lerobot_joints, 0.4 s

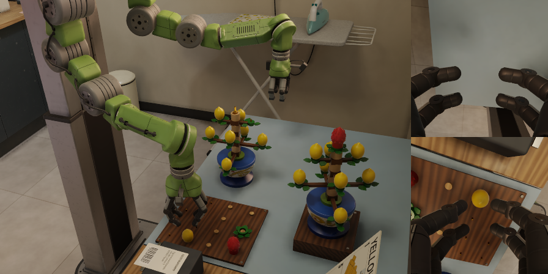R joints 20 -22 66 48 144 112 -75, 443 -324 88, 0 1 -100, -95 -33 0, 28, tips 18 -22 147, 18 22 147, -18 22 147, -18 -22 146. L joints 11 -5 69 36 137 123 -139, 532 286 171, 0 0 -100, 8 -100 0, 42, tips 18 29 131, 18 -29 131, -18 -29 131, -18 29 131. Torso joints 834. Base. Camera 887 -1132 899, -36 77 -52, 92 39 -5
{"right_j1.pos": 19.6, "right_j2.pos": -22.3, "right_j3.pos": 65.7, "right_j4.pos": 48.3, "right_j5.pos": 143.7, "right_j6.pos": 112.3, "right_j7.pos": -75.3, "right_grip.pos": 22, "right_thumb_x.pos": 18.2, "right_thumb_y.pos": -22.1, "right_thumb_z.pos": 146.7, "right_index_x.pos": 18.4, "right_index_y.pos": 21.9, "right_index_z.pos": 146.5, "right_middle_x.pos": -18.4, "right_middle_y.pos": 21.8, "right_middle_z.pos": 146.6, "right_ring_x.pos": -18.4, "right_ring_y.pos": -22.1, "right_ring_z.pos": 146.3, "left_j1.pos": 11.2, "left_j2.pos": -5.3, "left_j3.pos": 68.5, "left_j4.pos": 36.0, "left_j5.pos": 137.5, "left_j6.pos": 122.9, "left_j7.pos": -139.0, "left_grip.pos": 33, "left_thumb_x.pos": 18.2, "left_thumb_y.pos": 28.9, "left_thumb_z.pos": 131.0, "left_index_x.pos": 18.4, "left_index_y.pos": -28.8, "left_index_z.pos": 130.6, "left_middle_x.pos": -18.4, "left_middle_y.pos": -28.9, "left_middle_z.pos": 130.8, "left_ring_x.pos": -18.4, "left_ring_y.pos": 29.0, "left_ring_z.pos": 130.8, "t1.pos": 834.4, "forward.pos": 0.0, "left.pos": 0.0, "turn_left.pos": 0.0}

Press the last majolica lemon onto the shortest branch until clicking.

{"right_j1.pos": 20.4, "right_j2.pos": -21.4, "right_j3.pos": 64.5, "right_j4.pos": 46.4, "right_j5.pos": 145.2, "right_j6.pos": 108.6, "right_j7.pos": -74.4, "right_grip.pos": 23, "right_thumb_x.pos": 18.2, "right_thumb_y.pos": -22.4, "right_thumb_z.pos": 146.8, "right_index_x.pos": 18.4, "right_index_y.pos": 22.2, "right_index_z.pos": 146.6, "right_middle_x.pos": -18.4, "right_middle_y.pos": 22.1, "right_middle_z.pos": 146.7, "right_ring_x.pos": -18.4, "right_ring_y.pos": -22.5, "right_ring_z.pos": 146.3, "left_j1.pos": 11.2, "left_j2.pos": -5.2, "left_j3.pos": 68.2, "left_j4.pos": 36.1, "left_j5.pos": 137.7, "left_j6.pos": 122.6, "left_j7.pos": -138.8, "left_grip.pos": 33, "left_thumb_x.pos": 18.2, "left_thumb_y.pos": 28.2, "left_thumb_z.pos": 130.9, "left_index_x.pos": 18.4, "left_index_y.pos": -29.0, "left_index_z.pos": 130.9, "left_middle_x.pos": -18.4, "left_middle_y.pos": -29.4, "left_middle_z.pos": 131.1, "left_ring_x.pos": -18.4, "left_ring_y.pos": 29.3, "left_ring_z.pos": 130.9, "t1.pos": 836.6, "forward.pos": 0.1, "left.pos": 0.0, "turn_left.pos": 0.0}
